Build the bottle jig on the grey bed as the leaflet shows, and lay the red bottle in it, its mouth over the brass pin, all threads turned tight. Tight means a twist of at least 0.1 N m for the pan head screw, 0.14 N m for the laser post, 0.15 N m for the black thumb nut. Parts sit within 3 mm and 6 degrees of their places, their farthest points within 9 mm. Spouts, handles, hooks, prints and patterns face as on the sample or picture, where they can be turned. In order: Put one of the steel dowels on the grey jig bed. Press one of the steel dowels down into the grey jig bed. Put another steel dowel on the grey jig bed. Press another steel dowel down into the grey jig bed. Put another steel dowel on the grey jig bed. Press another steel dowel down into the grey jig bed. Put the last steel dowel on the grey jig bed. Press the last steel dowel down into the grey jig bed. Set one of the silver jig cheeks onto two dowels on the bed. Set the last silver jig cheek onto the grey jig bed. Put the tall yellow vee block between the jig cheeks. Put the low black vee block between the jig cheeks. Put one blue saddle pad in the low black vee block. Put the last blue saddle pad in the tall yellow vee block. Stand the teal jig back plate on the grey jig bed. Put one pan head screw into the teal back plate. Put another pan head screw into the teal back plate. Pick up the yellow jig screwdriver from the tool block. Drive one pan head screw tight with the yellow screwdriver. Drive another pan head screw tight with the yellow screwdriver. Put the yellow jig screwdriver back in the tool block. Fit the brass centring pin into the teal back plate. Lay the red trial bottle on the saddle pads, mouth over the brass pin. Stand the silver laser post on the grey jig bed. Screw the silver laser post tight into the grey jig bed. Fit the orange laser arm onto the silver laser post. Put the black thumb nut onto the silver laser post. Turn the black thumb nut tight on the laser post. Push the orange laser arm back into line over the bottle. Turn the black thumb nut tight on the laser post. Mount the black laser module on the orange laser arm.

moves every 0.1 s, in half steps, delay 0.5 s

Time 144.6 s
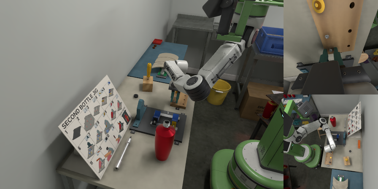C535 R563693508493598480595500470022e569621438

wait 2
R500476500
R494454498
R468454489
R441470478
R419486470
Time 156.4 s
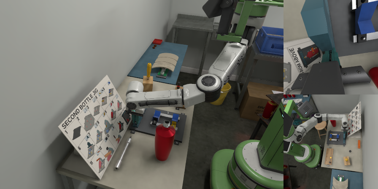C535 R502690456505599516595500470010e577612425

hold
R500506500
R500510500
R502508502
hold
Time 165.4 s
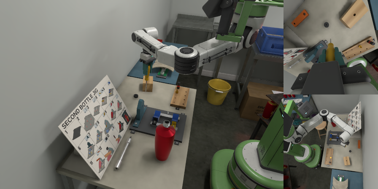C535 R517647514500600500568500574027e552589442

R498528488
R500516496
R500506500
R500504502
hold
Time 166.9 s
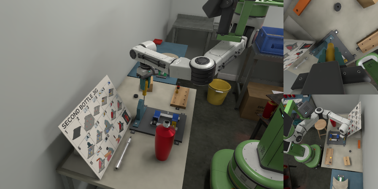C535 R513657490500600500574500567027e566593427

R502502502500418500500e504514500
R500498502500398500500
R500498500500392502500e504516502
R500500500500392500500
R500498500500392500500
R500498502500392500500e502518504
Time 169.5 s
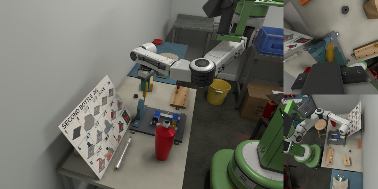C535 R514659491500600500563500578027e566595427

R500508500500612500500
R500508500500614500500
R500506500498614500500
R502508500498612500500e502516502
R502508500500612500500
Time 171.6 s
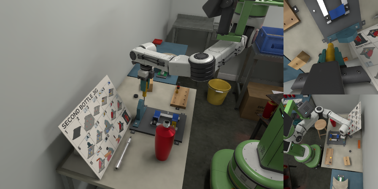C535 R513659491500600500448500414027e564588427

R500500500500392500500
R500500500500392500500e504510498
R502500500500392500500
R502498498500392500500
R502498500500392500500
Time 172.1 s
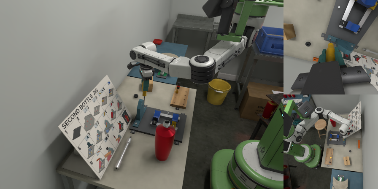C535 R513658491500600500532500405027e565592427

R502500500500392500500e504518502
R502500500500394500500
R502498500500394500500
R502498502500392500500e504520504
R500498502500392500500
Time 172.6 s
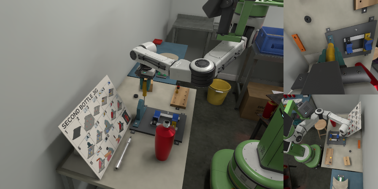C535 R513658490500600500597500475027e566596427

R500500500500392500500
R500500500500392500500e504524508
R500500502500392500500
R500498502500392500500
R500500502500392500500e506526508
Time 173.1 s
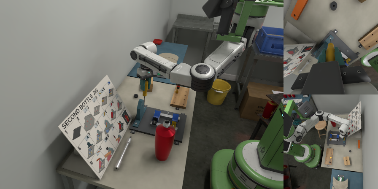C535 R514658491500600500575500566027e568601428

R502500502500392500500e500506502
R500498500500392500500e498498500
R500500500500400500500
R500508500500436500500
R500514502500482500500
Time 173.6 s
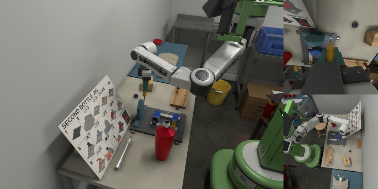C535 R514658491500600500487500599027e569609430

R500510500500538500500e498486494
R500506498500582500500e496474490
R502506498500606500500
R502506500498610502500e494474492
R502506500498610502500
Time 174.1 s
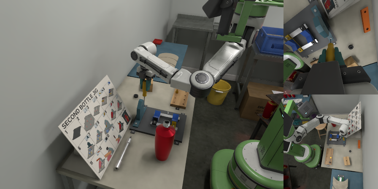C535 R514659491500600500417500555027e569612431

R500506498500610500500
R500506498500610500500e494474494
R500506498500610500500
R500506500498610500500
R500506500498612500500e494478498
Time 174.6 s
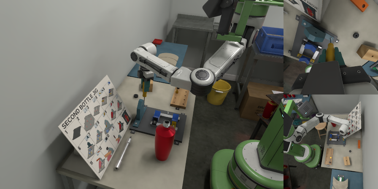C535 R514659491500600500468500595027e569607429

R500506500500612500500
R500506498500610500500
R500506500500610500500
R500506500500610500500
R500506500500610500500
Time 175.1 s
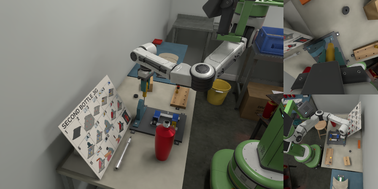C535 R514659491500600500561500579027e567600428

R500506500500610500500
R500506500500610500500e494482500
R500506500498610500500
R500506500498610500500
R502506500498612500500e496488502
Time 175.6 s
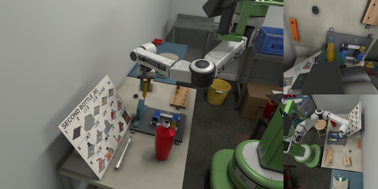C535 R513659490500600500600500493027e566596427

R500506500500612500500
R500506500498610500500e494482502
R500506500498610500500
R502506500498604500500
R502506498500566500500
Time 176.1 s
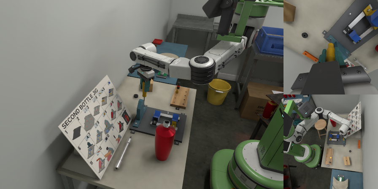C535 R513660491500600500550500413027e565592427

R500506498500526500500
hold
hold
R502506500498502500500
R502502500
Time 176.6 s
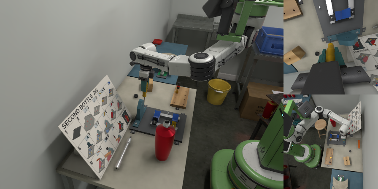C535 R513660491500600500457500410027e564588427

R500494498
R500490498500478500500
R500490498500436500500
R500496500500404500500
R500500498500394500500
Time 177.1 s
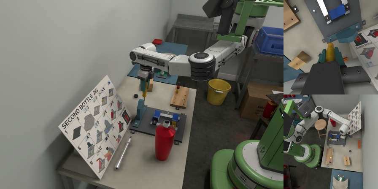C535 R513660491500600500447500415027e564588427

R500500498500392500500
R502498500500392500500
R502498500500392500500e502514502
R500498500500392500500
R502500500500392500500
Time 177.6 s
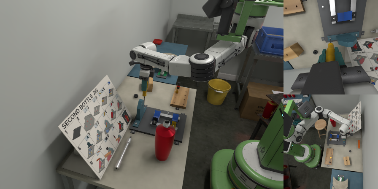C535 R513658491500600500484500401027e565589427

R502500500500392500500e504518502
R502500500500392500500
R502500500500392500500
R500498500500392500500e504518502
R502498500500392500500
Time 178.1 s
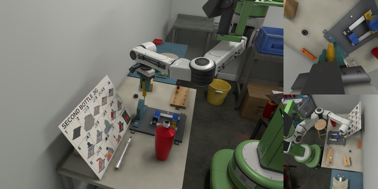C535 R513658490500600500573500432027e566594427

R502498500500392500500
R502500500500392500500e504522506
R500500502500392500500
R500500502500392500500
R500500502500392500500e504524508
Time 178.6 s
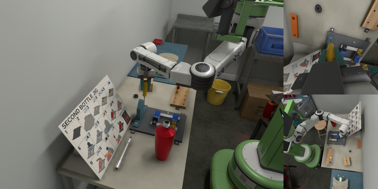C535 R514658490500600500597500523027e567600427

R500498500500392500500
R500498500500392500500
R502500502500392500500e504518506
R500500502500392500500e500500500
R500498502500394500500e496490498
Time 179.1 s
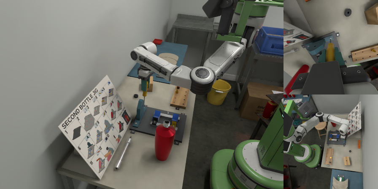C535 R514658491500600500535500594027e568606429

R500504500500416500500
R500512500500458500500
R500514500500512500500
R500508498500564500500e496480492
R502506498500596500500e494470490
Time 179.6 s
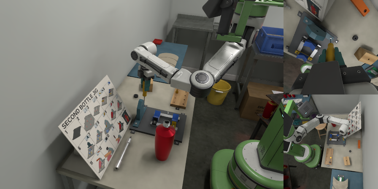C535 R514658491500600500441500581027e569611431

R502506498498608500500
R502506500498610502500
R500506498498610500500e492472494
R500506498500610500500
R500506498500610500500
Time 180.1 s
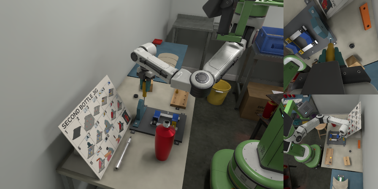C535 R514660491500600500428500569027e569610430

R500506500498610500500e494476496
R500506500498610500500
R500506500500610500500
R500506498500612500500
R500506500500612500500
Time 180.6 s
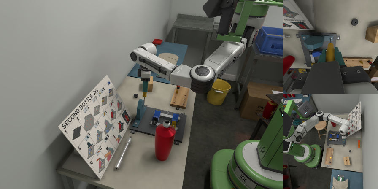C535 R514660491500600500516500599027e568603428

R500506500500610500500
R500506500500610500500
R500506500500610500500
R500506500500610500500e494480500
R500506500500610500500
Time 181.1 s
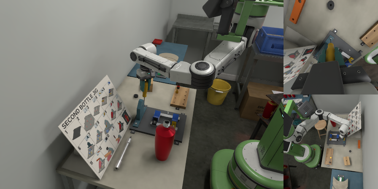C535 R514660490500600500591500541027e567598427

R500506500498610500500
R502506502498612500500
R500506500498612500500e494484502
R500506500500610498500
R500506500500610498500e496484500
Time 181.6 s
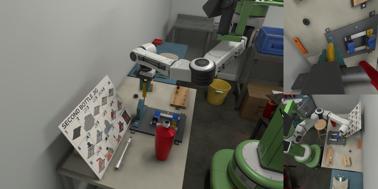C535 R513660490500600500585500447027e566594427

R502506500500610500500
R502506500498588500500
R502506500498546500500
hold
hold
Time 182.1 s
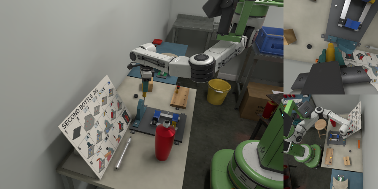C535 R513660491500600500503500400027e564590427

R500498498
R500490498500494500500e502508500
R500488498500458500500e504510498
R502494498500418500500e504510498
R500500498500396500500
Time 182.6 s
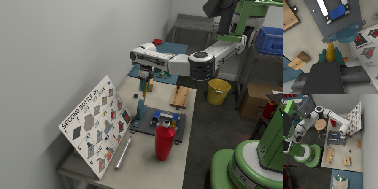C535 R513660491500600500447500415027e564588427

R500500498500392500500
R500498500500392500500
R502498500500392500500e502512502
R500498500500392500500
R502500500500392500500
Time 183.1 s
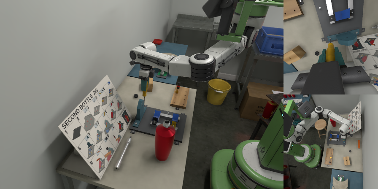C535 R513658491500600500474500403027e565589427

R502500500500392500500e502514502
R500498500498392500500
R500498500500392500500
R502500500500392500500
R502500500500392500500e506520502
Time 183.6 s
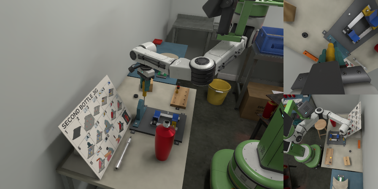C535 R513658490500600500566500425027e566594427

R502500500500392500500
R502498500500392500500
R502500502500392500500e504522504
R500500502500392500500
R500498502500394500500
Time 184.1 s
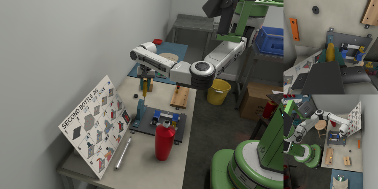C535 R513658490500600500599500513027e567599427

R500498502500394500500
R502500502500392500500e506524508
R500500500500392500500
R500498500500392500500e502514506
R500498502500392500500e498498500
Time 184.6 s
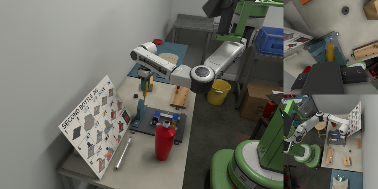C535 R514659491500600500544500590027e568605429

R500500500500400500500e498492498
R500508500500436500500
R500516500500482500500
R502512500500538500500e498490496
R502506498500582500500e496476490
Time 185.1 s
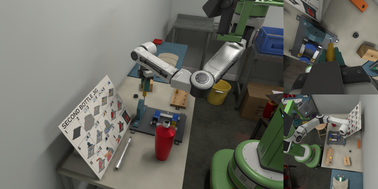C535 R514658491500600500450500587027e569611431

R502506498498604500500
R500506500498610500500
R500506500498610500500e492472494
R500506498500610500500
R502506498500610500500
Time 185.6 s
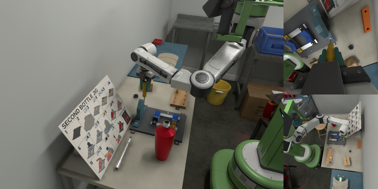C535 R514660491500600500422500563027e569610430

R500506498498610500500e494478496
R500506500498612500500
R500506498500612500500
R500506498500610500500
R500506500500610500500
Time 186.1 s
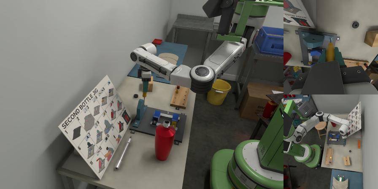C535 R514660491500600500507500600027e568603428

R500506500498610500500
R500506500500610500500
R500506500500610500500e496480498
R500506500500610500500
R500506500498610500500
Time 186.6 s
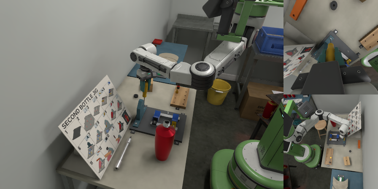C535 R514660490500600500587500550027e567598427

R500506500498610500500e494486502
R500506500500610500500
R500506500500610500500e496484500
R500506500498610500500
R502506500498610500500
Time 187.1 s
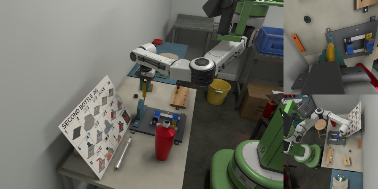C535 R513660490500600500590500456027e566594427

R502506500500612500500e496488502
R500506500500604500500
R500506500498566500500
R500506500498526500500
hold
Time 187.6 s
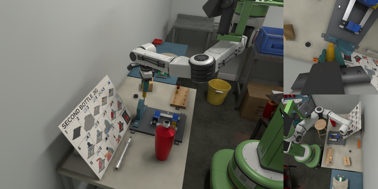C535 R513660491500600500513500401027e565590427

R500506498500502500500
hold
hold
R502498498
R502490498500494500500e502508500
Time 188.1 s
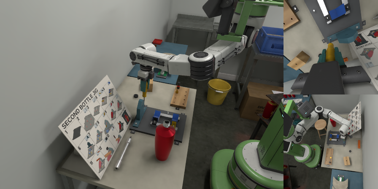C535 R513660491500600500448500415027e564587427

R500488498500458500500e502510500
R500494500500418500500e500510502
R500498500500396500500
R500498498500392500500
R500498498500392500500
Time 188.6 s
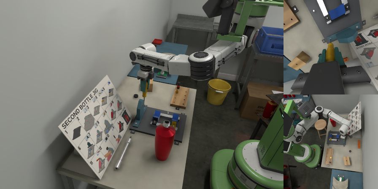C535 R513660491500600500447500415027e564587427

R502500500500392500500e502512502
R502500500498392500500
R500500500500392500500
R500500500500392500500e504520502
R502498498500392500500
